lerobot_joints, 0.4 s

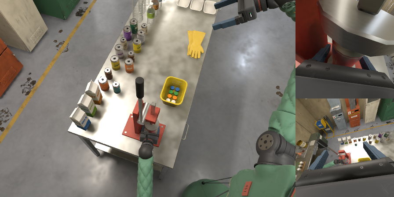R joints 23 110 30 113 -69 75 32, 510 -486 871, 82 15 -55, 11 -99 -10, 110. L joints 45 16 -71 100 -118 35 -16, 664 -294 71, 14 -90 -42, -99 -15 0, 86. Torso joints 742. Camera 550 170 1410, 14 -43 -89, -94 -33 2
{"right_j1.pos": 23.3, "right_j2.pos": 110.5, "right_j3.pos": 30.2, "right_j4.pos": 112.9, "right_j5.pos": -68.5, "right_j6.pos": 75.0, "right_j7.pos": 31.9, "right_grip.pos": 100, "left_j1.pos": 45.3, "left_j2.pos": 16.4, "left_j3.pos": -70.9, "left_j4.pos": 99.9, "left_j5.pos": -117.7, "left_j6.pos": 34.9, "left_j7.pos": -15.6, "left_grip.pos": 78, "t1.pos": 742.1}

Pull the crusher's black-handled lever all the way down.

{"right_j1.pos": 23.2, "right_j2.pos": 110.6, "right_j3.pos": 30.2, "right_j4.pos": 112.9, "right_j5.pos": -68.5, "right_j6.pos": 74.9, "right_j7.pos": 32.0, "right_grip.pos": 100, "left_j1.pos": 45.1, "left_j2.pos": 18.1, "left_j3.pos": -70.6, "left_j4.pos": 101.5, "left_j5.pos": -117.2, "left_j6.pos": 35.1, "left_j7.pos": -15.8, "left_grip.pos": 78, "t1.pos": 742.1}
